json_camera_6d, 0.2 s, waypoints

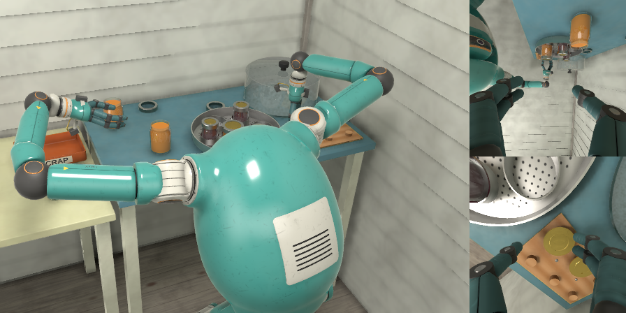R 218 -141 2015, -6 83 55, 23 -53 82, 79, tips 0 -49 145, 12 47 146, -12 48 146. L -363 -130 1632, 80 7 59, -49 -50 72, 77, tips 0 48 145, 12 -46 146, -12 -47 146. Base. Camera 1058, 5 -83 -55
{"right": {"position": [0.218, -0.141, 2.015], "rotation": [-0.970, -0.176, 0.166, 0.235, -0.528, 0.816], "gripper": 0.079, "thumb": [0.000, -0.049, 0.145], "index": [0.012, 0.047, 0.146], "middle": [-0.012, 0.048, 0.146]}, "left": {"position": [-0.363, -0.130, 1.632], "rotation": [-0.344, 0.863, 0.369, -0.485, -0.500, 0.717], "gripper": 0.077, "thumb": [0.000, 0.048, 0.145], "index": [0.012, -0.046, 0.146], "middle": [-0.012, -0.047, 0.146]}, "base": [0.000, 0.000, 0.000]}

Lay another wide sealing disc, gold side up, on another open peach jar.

{"right": {"position": [0.229, -0.138, 2.027], "rotation": [-0.971, -0.175, 0.165, 0.234, -0.529, 0.816], "gripper": 0.080, "thumb": [0.000, -0.050, 0.145], "index": [0.012, 0.048, 0.146], "middle": [-0.012, 0.048, 0.146]}, "left": {"position": [-0.363, -0.130, 1.633], "rotation": [-0.344, 0.863, 0.369, -0.485, -0.500, 0.717], "gripper": 0.078, "thumb": [0.000, 0.049, 0.145], "index": [0.012, -0.046, 0.146], "middle": [-0.012, -0.047, 0.146]}, "base": [0.000, 0.000, 0.000]}
